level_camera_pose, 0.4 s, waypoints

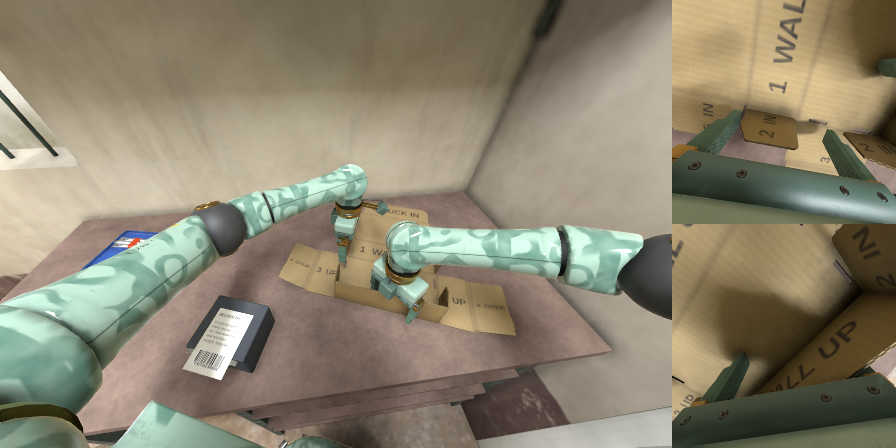R 135 511 272, 1 100 0, 64 -1 -77, 98. L 34 488 443, 1 100 0, -27 0 -96, 110. Base. Head 15 43. Camera 1377, 0 68 73, 100 0 0
R534628318501600500564499423098 L508622361501600500473500404110 B500500500 E500500

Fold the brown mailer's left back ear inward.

R534631318504600496564494423100 L507619358501600499475499403110 E504499
